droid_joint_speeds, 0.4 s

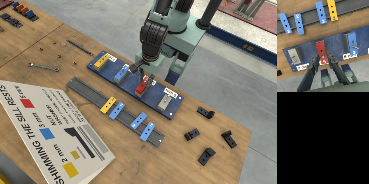R joints -6 17 2 126 0 38 8, 398 53 93, -1 0 -100, 0 -100 0, 29. Torso joints 381. Base. Camera 752 194 689, -43 -20 -88, -55 83 8

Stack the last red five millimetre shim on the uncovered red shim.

[0.00, 0.04, 0.00, 0.01, 0.00, -0.06, 0.00, 0.83, 0.000, 0.000, 0.000, 0.000]
